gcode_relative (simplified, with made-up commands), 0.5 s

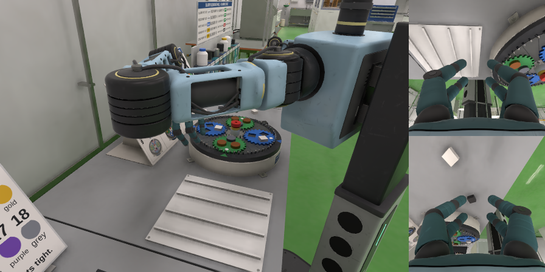R 449 -310 113, -22 24 -95, -74 -67 1, 36, tips 19 -25 131, 19 27 131, -19 27 131, -19 -26 131. L 292 266 153, -29 -20 -94, 54 -84 1, 34, tips 19 25 131, 19 -25 131, -19 -25 131, -19 25 131. Base. Camera -222 680 503, 66 -58 -47, -65 -76 3

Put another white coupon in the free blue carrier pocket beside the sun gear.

T1 G91 G1 X27.9 Y0.3 Z-18.8 A0.3 B0.1 C14.9 S38.1
T2 G91 G1 X5.1 Y23.0 Z1.8 A0.0 B0.0 C5.3 S33.7
